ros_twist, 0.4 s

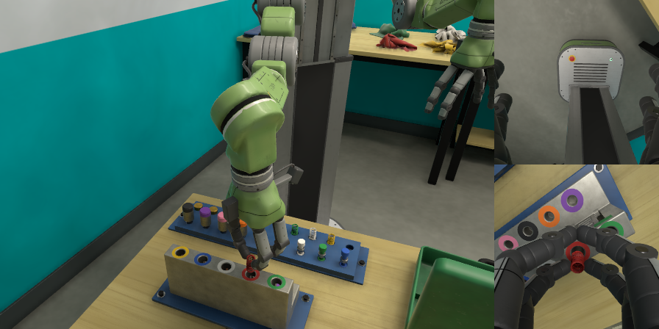R 492 -443 153, -3 9 -100, 97 23 0, 0, tips 18 -6 146, 18 7 146, -18 14 147, -18 -13 147. L 375 102 283, 0 0 -100, 0 -100 0, 126, tips 18 74 147, 18 -74 147, -18 -74 147, -18 74 147. Base. Camera 904 -634 595, -79 33 -51, 39 92 -1

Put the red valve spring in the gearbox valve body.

right_twist: {linear: {x: 0.001, y: -0.003, z: -0.004}, angular: {x: 0.00, y: 0.00, z: 0.00}}
right_gripper: {position: 0.000}
right_thumb: {thumb_x: 0.000, thumb_y: 0.000, thumb_z: 0.000}
right_index: {index_x: 0.000, index_y: 0.000, index_z: 0.000}
right_middle: {middle_x: 0.000, middle_y: 0.000, middle_z: 0.000}
right_ring: {ring_x: 0.000, ring_y: 0.000, ring_z: 0.000}
left_twist: {linear: {x: -0.001, y: 0.001, z: 0.000}, angular: {x: 0.00, y: 0.00, z: 0.00}}
left_gripper: {position: 0.126}
left_thumb: {thumb_x: 0.000, thumb_y: 0.000, thumb_z: 0.000}
left_index: {index_x: 0.000, index_y: 0.000, index_z: 0.000}
left_middle: {middle_x: 0.000, middle_y: 0.000, middle_z: 0.000}
left_ring: {ring_x: 0.000, ring_y: 0.000, ring_z: 0.000}
cmd_vel: {linear: {x: 0.000, y: 0.000}, angular: {z: 0.000}}
